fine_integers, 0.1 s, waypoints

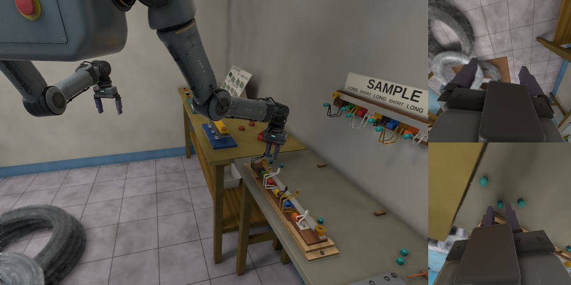R 420 -571 863, 0 1 -100, -38 -93 -1, 26. L 506 238 1001, 0 0 -100, 0 -100 0, 94. Base. Camera -493 -440 1387, 88 13 -46, 15 -99 0
42045,-57144,86349,-30762,6043,13,2650,50557,23786,100148,31413,4,19,9400,0,0,0

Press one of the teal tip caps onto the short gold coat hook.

42078,-57180,85896,-30786,6029,-28,2650,50497,23867,100127,31415,5,0,9400,16,-26,4
